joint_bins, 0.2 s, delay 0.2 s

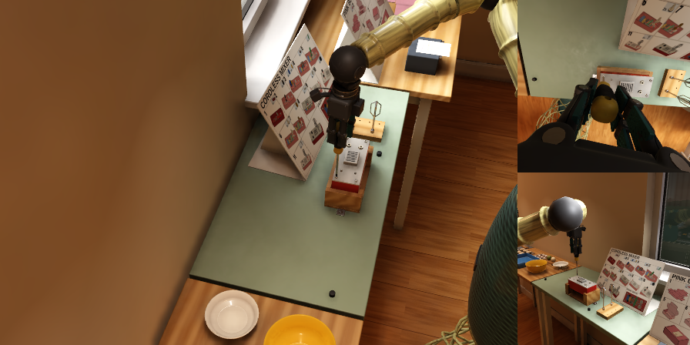R joints 126 54 66 121 -70 -85 66, 606 -217 278, 1 -1 -100, -7 -100 1, 31. Torso joints 626. Base. Camera 286 888 1393, 31 -60 -74, -91 -42 -4

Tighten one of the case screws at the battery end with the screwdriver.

135 125 120 128 131 131 207 49 126 128 128 128
